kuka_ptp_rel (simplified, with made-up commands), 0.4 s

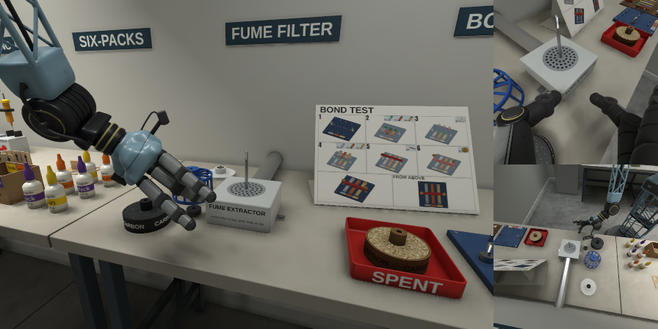R joints 28 56 29 119 14 -44 55, 810 -39 110, 77 -5 -63, -4 -100 3, 49, tips 0 -37 175, 30 125 157, 0 35 178, -30 125 157. Torso joints 589. Camera 720 -564 334, 36 88 -31, 93 -38 0

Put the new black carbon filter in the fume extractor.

PTP_REL {A1 -2.26, A2 -0.61, A3 1.80, A4 10.01, A5 0.37, A6 -8.83, A7 1.54}
GRIP(48.9)
